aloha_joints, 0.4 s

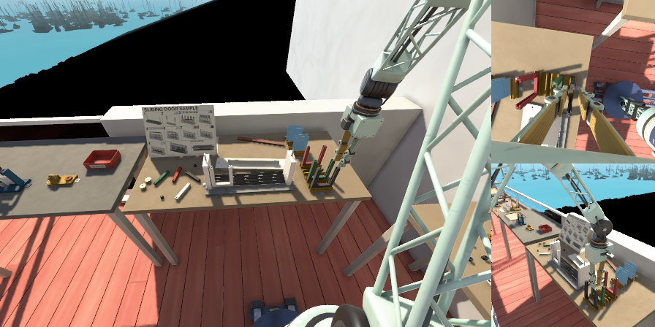R joints 23 31 114 1 35 66, 657 -265 210, 0 1 -100, -100 0 0, 30. Torso joints 149. Base. Camera 63 205 782, 72 -5 -69, -7 -100 0
[0.406, 0.547, 1.984, 0.022, 0.618, 1.146, 0.17, 0.149, 0.000, 0.000, 0.000]

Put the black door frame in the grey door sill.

[0.399, 0.553, 1.993, -0.002, 0.596, 1.174, 0.17, 0.149, 0.000, 0.000, 0.000]
